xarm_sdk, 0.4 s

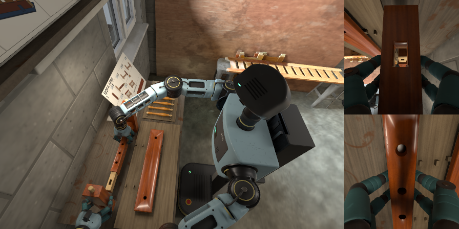R 592 -46 894, 0 3 -100, -100 1 0, 25, tips 18 -20 130, 19 21 131, -19 21 131, -19 -20 130. L 592 282 954, -1 -80 -60, 100 -3 3, 53, tips 19 33 130, 19 -36 131, -19 -36 131, -19 34 131. Base. Camera 323 381 1742, 2 -60 -80, -99 -10 5
right.set_servo_cartesian([592.2, -46.3, 894.3, 180.0, 1.8, -90.8])
right.set_gripper_position(192)
right.move_thumb(18.3, -20.1, 130.3)
right.move_index(18.6, 21.3, 130.8)
right.move_middle(-18.6, 21.5, 130.5)
right.move_ring(-18.6, -20.1, 130.5)
left.set_servo_cartesian([592.2, 282.0, 954.3, 177.4, 53.4, 86.1])
left.set_gripper_position(404)
left.move_thumb(18.7, 33.0, 130.0)
left.move_index(18.6, -36.3, 131.0)
left.move_middle(-18.6, -35.9, 130.8)
left.move_ring(-18.6, 33.8, 130.9)
base.move(0.0, 0.0, 0.0)

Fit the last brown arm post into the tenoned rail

right.set_servo_cartesian([591.7, -46.4, 896.1, 179.9, 2.0, -90.7])
right.set_gripper_position(80)
right.move_thumb(18.3, 2.8, 120.3)
right.move_index(18.6, -15.5, 110.4)
right.move_middle(-18.6, -14.1, 111.0)
right.move_ring(-18.6, 14.5, 111.2)
left.set_servo_cartesian([594.3, 283.0, 937.6, 180.0, 53.2, 89.7])
left.set_gripper_position(291)
left.move_thumb(18.6, 8.1, 122.9)
left.move_index(18.6, 4.7, 116.3)
left.move_middle(-18.6, -1.7, 121.2)
left.move_ring(-18.6, -3.0, 117.9)
base.move(0.0, -0.1, 0.0)
